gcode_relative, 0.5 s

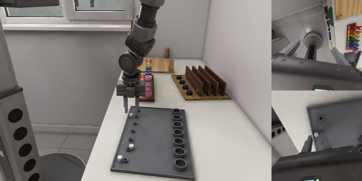R 135 -514 45, 0 0 -100, 47 -88 0, 31. L 457 10 418, 0 0 -100, 0 -100 0, 110. Camera -478 -911 473, 77 47 -42, 52 -85 0

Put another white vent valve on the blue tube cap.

T1 G91 G1 X-1.3 Y0.6 Z-6.8
T2 G91 G1 X0.0 Y0.1 Z0.0
